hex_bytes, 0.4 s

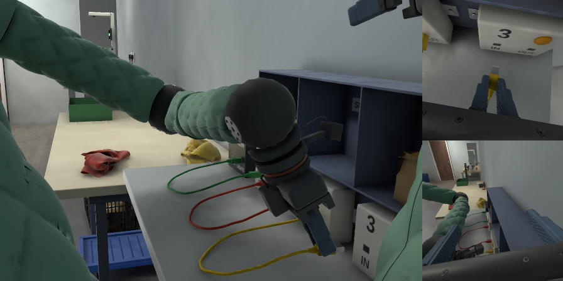R 220 -46 504, -13 16 98, 97 -20 16, 110. L 157 267 556, 46 88 10, 20 1 -98, 14. Camera 327, 0 22 98, 100 -1 0

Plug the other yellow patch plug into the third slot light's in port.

8017FF8048008008000008678098B88757F7735FFF
